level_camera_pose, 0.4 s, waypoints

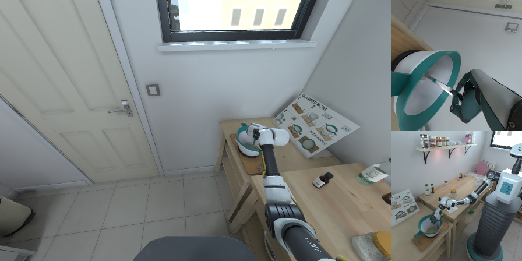R 367 532 588, 53 49 69, -84 21 49, 4, tips 17 32 107, 18 59 108, 7 44 65, -10 42 57, -22 41 52. Base. Head 0 41. Camera 719, 0 66 75, 100 0 0
R592633397553549569416521549004t500500500i500500500m500500500r500500500l500500500 B500500500 E500500

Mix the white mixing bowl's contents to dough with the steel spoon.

R583633404552549570415519550000t499502499i501494497r500499500
